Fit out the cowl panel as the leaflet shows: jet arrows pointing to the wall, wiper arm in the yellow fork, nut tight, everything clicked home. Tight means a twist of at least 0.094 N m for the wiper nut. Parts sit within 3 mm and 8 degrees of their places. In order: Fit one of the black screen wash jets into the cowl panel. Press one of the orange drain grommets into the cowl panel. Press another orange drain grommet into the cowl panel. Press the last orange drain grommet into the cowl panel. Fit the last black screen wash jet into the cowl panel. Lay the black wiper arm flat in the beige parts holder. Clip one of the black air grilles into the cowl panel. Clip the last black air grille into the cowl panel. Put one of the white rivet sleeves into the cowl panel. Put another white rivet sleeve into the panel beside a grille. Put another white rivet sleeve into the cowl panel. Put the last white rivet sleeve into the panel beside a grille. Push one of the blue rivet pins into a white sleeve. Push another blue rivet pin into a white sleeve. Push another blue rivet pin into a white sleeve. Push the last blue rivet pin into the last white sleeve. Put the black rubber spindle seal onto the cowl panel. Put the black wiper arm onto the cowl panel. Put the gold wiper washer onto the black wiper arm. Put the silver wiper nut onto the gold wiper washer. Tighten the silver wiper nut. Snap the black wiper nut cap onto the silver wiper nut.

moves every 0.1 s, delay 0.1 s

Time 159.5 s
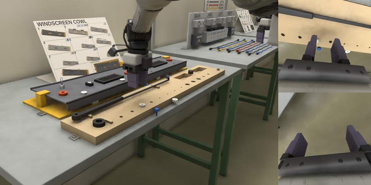C520 R665549584500600500593500538094e745517573 L500570459499600500562500578036e518485392

L509505476
L505503487
hold
L500500500
hold
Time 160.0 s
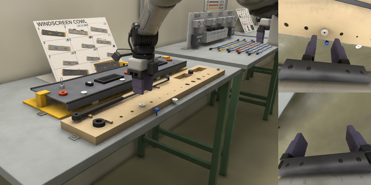C520 R665549585500600500593500538094e745517573 L504571450500600500562500578036e525481385

L499502500
L500509500
L500517500
L501522500
L501523500
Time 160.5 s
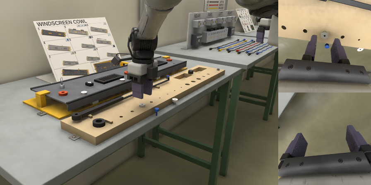C520 R665549585500600500593500538094e745517573 L503576450500600500562500578036e523482386

L500519499
L500514499500500499500
L500508500
hold
hold
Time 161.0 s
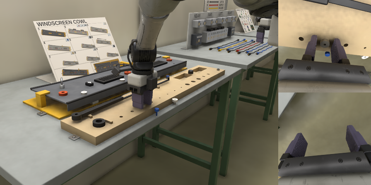C520 R665549585500600500593500538094e745517573 L504584450501600500562500578036e519484390

L500500500500500500464
hold
hold
hold
hold
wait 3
